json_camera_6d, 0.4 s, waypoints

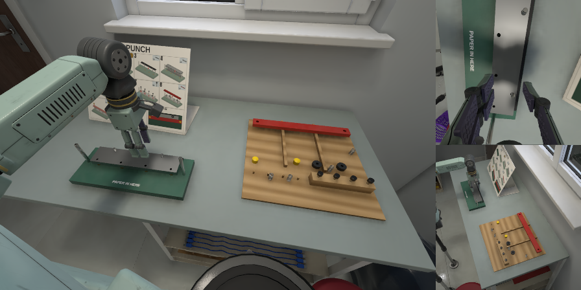R -216 -1 546, 0 68 73, 6 -73 68, 46. Base. Camera 505, 0 -69 -73
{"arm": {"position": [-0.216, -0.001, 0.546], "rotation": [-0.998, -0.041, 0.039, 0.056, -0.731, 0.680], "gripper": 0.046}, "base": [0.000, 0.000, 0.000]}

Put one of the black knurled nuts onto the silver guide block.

{"arm": {"position": [-0.074, -0.016, 0.527], "rotation": [-0.981, 0.143, -0.129, -0.192, -0.714, 0.673], "gripper": 0.039}, "base": [0.000, 0.000, 0.000]}
